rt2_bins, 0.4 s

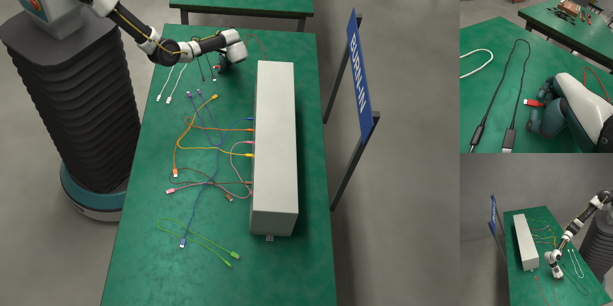R 433 -361 -5, -19 23 -96, 78 62 0, 13, tips 18 27 106, 17 66 107, 6 43 74, -10 40 66, -21 39 60. Base. Camera -666 -1230 1344, 47 33 -82, 62 -79 3

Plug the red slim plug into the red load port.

0 128 128 128 128 128 128 243 128 128 128 128 125 128 128 128 128 128 128 128 128 128 128 128 128 128
